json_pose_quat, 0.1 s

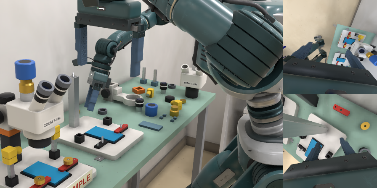R 503 -104 59, 20 33 -92, 40 -88 -23, 64. L 329 366 351, 1 -1 -100, 94 -35 1, 110. Base. Camera 175 1018 541, 12 -93 -35, -99 -15 4
{"right": {"position": [0.503, -0.104, 0.059], "rotation": [0.148, -0.962, -0.189, -0.133], "gripper": 0.064}, "left": {"position": [0.329, 0.366, 0.351], "rotation": [0.004, 0.822, 0.570, 0.001], "gripper": 0.110}, "base": [0.000, 0.000, 0.000]}

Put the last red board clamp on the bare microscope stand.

{"right": {"position": [0.527, -0.113, 0.051], "rotation": [0.152, -0.937, -0.253, -0.186], "gripper": 0.061}}
